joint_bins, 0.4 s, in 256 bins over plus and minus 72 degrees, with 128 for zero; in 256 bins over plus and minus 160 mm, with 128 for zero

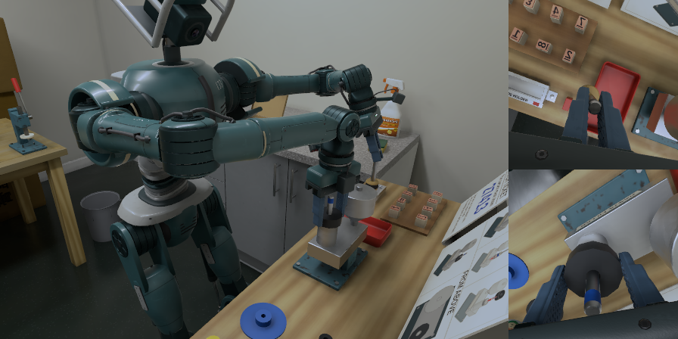R joints 98 7 -95 80 -82 87 -89, 465 36 154, 0 0 -100, 31 95 0, 55. L joints 84 67 -71 120 -106 92 59, 462 300 206, 39 7 -92, 16 -99 0, 11. Torso joints 441. Base. Camera 738 -570 573, -56 71 -43, 78 62 1

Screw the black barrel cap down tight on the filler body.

130 128 125 128 130 126 216 104 128 128 128 128 128 128 128 1 128 128 128 128
